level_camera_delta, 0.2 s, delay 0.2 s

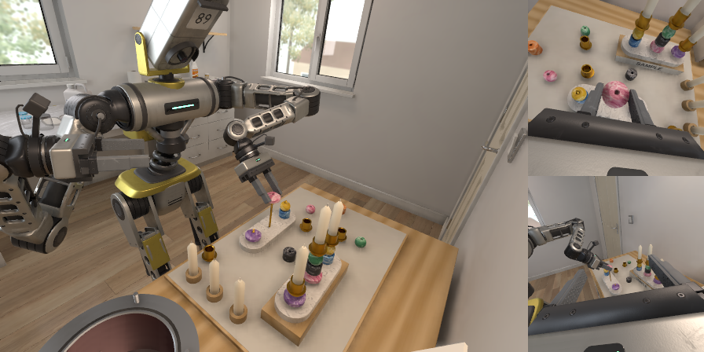R -214 211 457, 90 7 42, 43 -13 -89, 110. L 54 410 654, 57 70 -44, -61 0 -79, 44. Base. Camera 1372, 4 47 88, 100 -7 0

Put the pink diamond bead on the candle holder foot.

R500500500 L500511500500500500490 B500500500
